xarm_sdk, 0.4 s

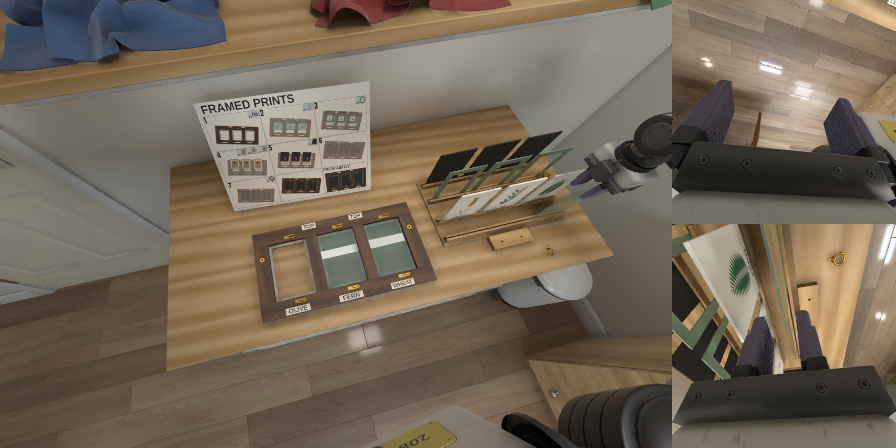R 322 -677 1007, 0 0 -100, -99 11 0, 26. L 220 380 1282, 0 0 -100, 0 -100 0, 94. Base. Head -20 66. Camera 216 -20 1521, 38 -14 -91, -34 -94 0
right.set_servo_cartesian([321.8, -676.6, 1007.4, -180.0, -0.2, -96.2])
right.set_gripper_position(239)
left.set_servo_cartesian([219.7, 379.8, 1281.8, 180.0, 0.0, 0.0])
left.set_gripper_position(850)
base.move(0.0, 0.0, 0.0)
head.move(-19.9, 66.0)

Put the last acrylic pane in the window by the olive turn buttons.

right.set_servo_cartesian([322.1, -675.9, 987.9, -180.0, -0.3, -96.2])
left.set_servo_cartesian([219.7, 379.8, 1281.9, 180.0, 0.0, 0.0])
